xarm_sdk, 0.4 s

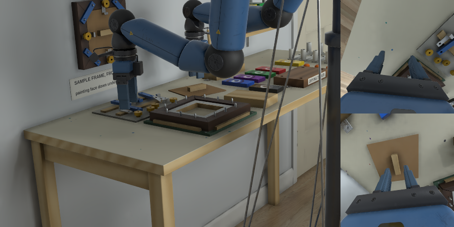R 593 -114 64, 0 0 -100, -99 14 0, 36. L 412 317 87, 0 0 -100, 60 -80 0, 66. Base. Camera -863 1221 500, 74 -61 -28, -65 -76 -6
right.set_servo_cartesian([592.7, -114.3, 64.1, -179.8, 0.0, -98.3])
right.set_gripper_position(327)
left.set_servo_cartesian([411.8, 316.8, 87.3, 179.9, -0.1, 36.6])
left.set_gripper_position(600)
base.move(0.0, 0.0, 0.0)

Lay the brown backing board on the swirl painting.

right.set_servo_cartesian([596.4, -116.0, 22.5, -179.8, -0.1, -98.8])
left.set_servo_cartesian([412.1, 316.7, 87.2, 179.9, -0.1, 36.6])
